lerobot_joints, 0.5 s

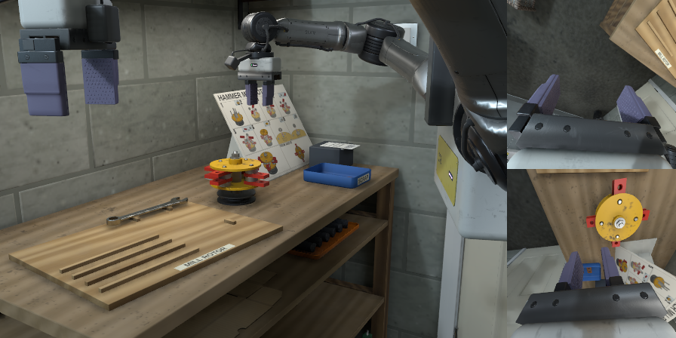R joints 130 66 -118 101 -73 95 140, 476 -417 271, 0 0 -100, 96 -30 0, 32. L joints -32 137 37 91 129 -85 27, 516 347 352, 0 0 -100, 0 -100 0, 94. Torso joints 424. Base. Camera 214 846 404, 21 -95 -23, -98 -21 -1
{"right_j1.pos": 129.7, "right_j2.pos": 65.8, "right_j3.pos": -118.3, "right_j4.pos": 101.4, "right_j5.pos": -73.3, "right_j6.pos": 95.4, "right_j7.pos": 139.7, "right_grip.pos": 34, "left_j1.pos": -32.1, "left_j2.pos": 137.4, "left_j3.pos": 37.2, "left_j4.pos": 90.8, "left_j5.pos": 128.7, "left_j6.pos": -85.1, "left_j7.pos": 27.2, "left_grip.pos": 100, "t1.pos": 424.1, "forward.pos": 0.0, "left.pos": 0.0, "turn_left.pos": 0.0}

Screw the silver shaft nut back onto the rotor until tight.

{"done": true}
